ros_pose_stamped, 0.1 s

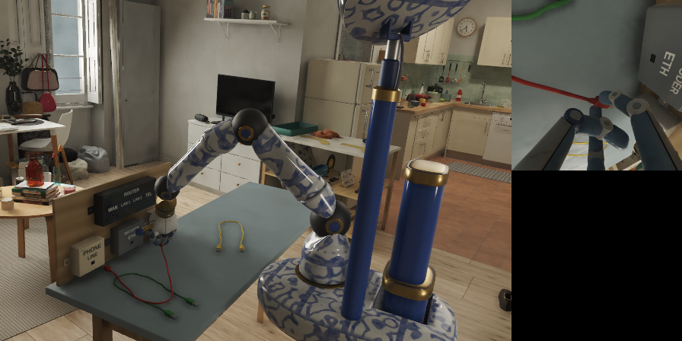R 596 51 70, 30 -30 -91, 65 -63 42, 20, tips 0 28 102, 12 5 148, -12 5 147. Base. Camera -215 1099 710, 41 -87 -27, -89 -44 8
pose: {position: {x: 0.5960, y: 0.0509, z: 0.0700}, orientation: {x: 0.898, y: 0.382, z: 0.083, w: 0.201}}
gripper: {position: 0.0205}
thumb: {thumb_x: 0.0000, thumb_y: 0.0282, thumb_z: 0.1023}
index: {index_x: 0.0122, index_y: 0.0052, index_z: 0.1475}
middle: {middle_x: -0.0122, middle_y: 0.0050, middle_z: 0.1473}
base: {forward: 0.0000, left: 0.0000, turn_left: 0.000}

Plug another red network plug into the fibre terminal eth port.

pose: {position: {x: 0.5686, y: 0.0227, z: 0.0777}, orientation: {x: 0.888, y: 0.405, z: 0.088, w: 0.199}}
gripper: {position: 0.0054}
thumb: {thumb_x: 0.0000, thumb_y: 0.0281, thumb_z: 0.1024}
index: {index_x: -0.0046, index_y: 0.0028, index_z: 0.1393}
middle: {middle_x: 0.0045, middle_y: 0.0027, middle_z: 0.1391}
base: {forward: 0.0001, left: 0.0000, turn_left: 0.000}
